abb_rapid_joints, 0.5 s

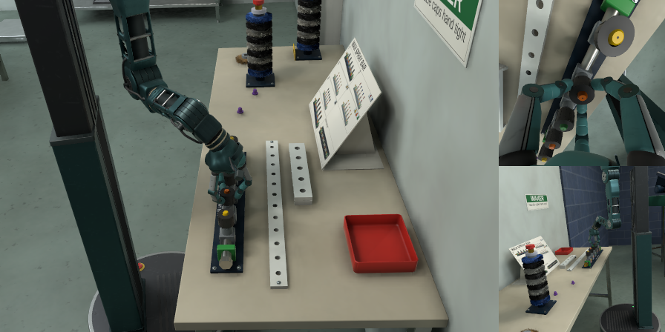R joints 66 -8 108 30 -73 129, 249 -247 108, 0 0 -100, -96 29 1, 33, tips 0 -25 152, 22 13 152, -21 12 152. Torso joints 839. Base. Camera 138 -1230 895, 14 80 -58, 98 -20 -3
MoveAbsJ [65.9,-8.2,107.6,30.3,-73.4,129.0], vmax, fine, tool0;
g_MoveTo 32.7;
Set_thumb [0.0,-24.6,151.8];
Set_index [21.7,12.5,151.8];
Set_middle [-21.0,12.1,152.1];
Set_torso [838.7];
Set_base [0.0,0.0,0.0];

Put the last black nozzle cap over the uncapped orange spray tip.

MoveAbsJ [58.0,-11.6,110.4,7.3,-59.1,168.3], vmax, fine, tool0;
g_MoveTo 18.0;
Set_thumb [0.0,-15.2,148.2];
Set_index [10.9,3.6,146.8];
Set_middle [-8.8,5.0,147.0];
Set_base [0.1,0.0,0.0];
